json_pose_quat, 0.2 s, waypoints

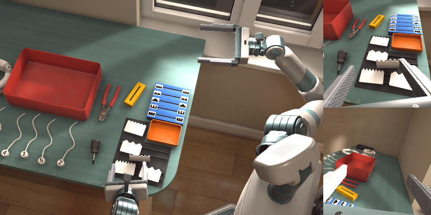R 436 -505 254, 96 28 -7, 28 -95 11, 128. L 509 -8 127, 30 -75 -59, -91 -42 7, 94. Camera 229 517 1561, 16 -47 -87, -93 -37 3
{"right": {"position": [0.436, -0.505, 0.254], "rotation": [0.059, -0.718, -0.142, -0.679], "gripper": 0.128}, "left": {"position": [0.509, -0.008, 0.127], "rotation": [0.270, 0.760, -0.467, 0.361], "gripper": 0.094}}

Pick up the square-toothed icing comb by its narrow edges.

{"right": {"position": [0.436, -0.504, 0.254]}, "left": {"position": [0.495, -0.047, 0.078], "rotation": [0.217, 0.758, -0.531, 0.311]}}
